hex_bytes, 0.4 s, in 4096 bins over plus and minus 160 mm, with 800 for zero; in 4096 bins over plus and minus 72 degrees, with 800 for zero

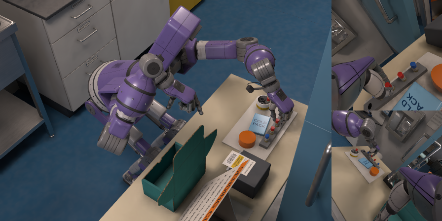R 8 1065 992, 0 100 0, 96 0 -29, 72, tips 15 -12 123, 16 106 124, 6 44 74, -10 40 66. L 366 1219 1059, 0 100 0, -75 0 66, 2, tips 15 -33 124, 17 -57 125, 6 -44 71, -10 -40 63. Base. Camera 1275, -4 73 68, 100 6 0

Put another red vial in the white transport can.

8008008008008008004088008008008008008008008008008008008007FE80B69C800800800FFA8008008008008008008017FC7D18007FF7DB800800800
